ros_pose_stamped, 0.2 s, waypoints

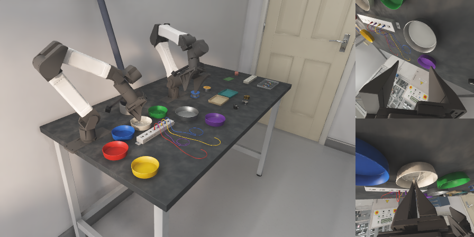R 151 -88 41, 44 39 -81, -67 75 0, 4. L 250 186 129, 49 -45 -75, 24 89 -38, 75. Camera 901 -824 614, -51 71 -48, 80 60 4
right_pose: {position: {x: 0.1514, y: -0.0876, z: 0.0408}, orientation: {x: -0.340, y: 0.888, z: 0.109, w: 0.289}}
right_gripper: {position: 0.0038}
left_pose: {position: {x: 0.2498, y: 0.1857, z: 0.1291}, orientation: {x: 0.063, y: 0.933, z: -0.224, w: 0.276}}
left_gripper: {position: 0.0750}

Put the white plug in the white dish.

right_pose: {position: {x: 0.1577, y: -0.0829, z: 0.0292}, orientation: {x: -0.340, y: 0.888, z: 0.109, w: 0.289}}
right_gripper: {position: 0.0000}
left_pose: {position: {x: 0.2498, y: 0.1857, z: 0.1292}, orientation: {x: 0.063, y: 0.933, z: -0.224, w: 0.276}}
